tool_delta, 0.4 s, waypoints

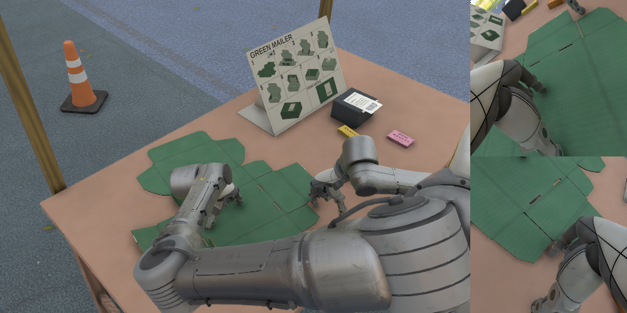R 262 909 783, 20 96 -22, -63 30 71, 49, tips 11 6 134, 15 94 136, 6 47 80, -11 43 72. L -25 923 775, 0 100 1, -67 1 -74, 72, tips 9 9 133, 16 -111 135, 7 -47 81, -11 -43 71. Base. Camera 938, 0 67 74, 100 0 0

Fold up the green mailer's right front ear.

R512503501499510496502t500500500i502503500m500500500r500499500 L500502512497501500497t500497501i500500500m500500500r500500500 B500500500
